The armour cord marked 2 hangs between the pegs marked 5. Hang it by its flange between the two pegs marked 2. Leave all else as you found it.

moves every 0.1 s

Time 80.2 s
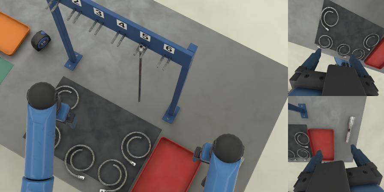C572 R557805302500600500595500468094e540769227 L438805338500600500595500468094e431770262

hold
L502497500502500499500
L505492501504500498500
L511485503508501497500
L517478505512502495500
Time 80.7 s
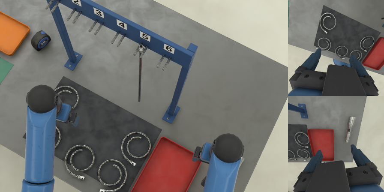C572 R557805302500600500595500468094e540769227 L442800339504600509594499467094e432771260

L521473506515502493500
L522470506517502493500
L522469506517502493500
L523469507516502492500
L523469507516502492500
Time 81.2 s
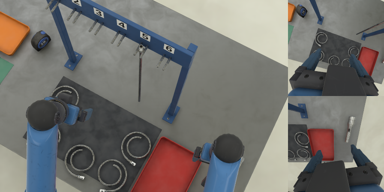C572 R557805302500600500595500468094e540769227 L454783342519590538593497463094e433773254

L522468506517501493488
L522468506517502493500
L522468506517502492477
L522467505517502492500
L523467505517502493478
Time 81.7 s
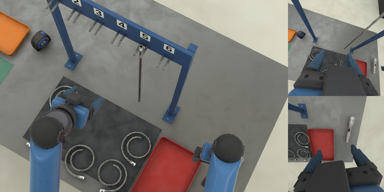C572 R557805302500600500595500468094e540769227 L467765345532570563591496458064e434775249

L522468505517502493500
L522467505517502492488
L522466505517502492500
L522467504517502493488
L521466504517502493500
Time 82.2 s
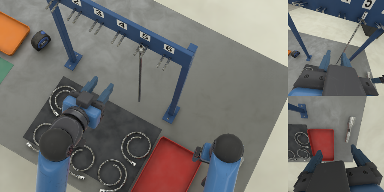C572 R557805302500600500595500468094e540769227 L479747347543542580589497454035e436777245

L521466504517502493500
L521466503517502492500
L521466503517502492500
L521466503517502493500
L520467502516502493500
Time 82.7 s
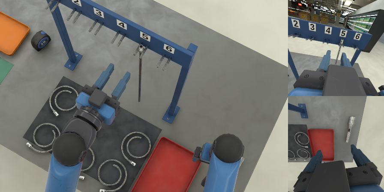C572 R557805302500600500595500468094e540769227 L491728349550508586587499450035e438777244

L517474501512501495500
L511483501
L506491501
hold
hold
